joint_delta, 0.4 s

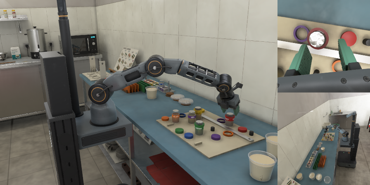R joints 34 59 53 28 53 114, 654 -313 907, 46 14 -88, 32 -95 1, 54. Torso joints 467. Base. Camera -267 -1172 1390, 40 87 -30, 90 -43 -4

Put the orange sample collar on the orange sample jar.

R552457640516372543512 B500500500
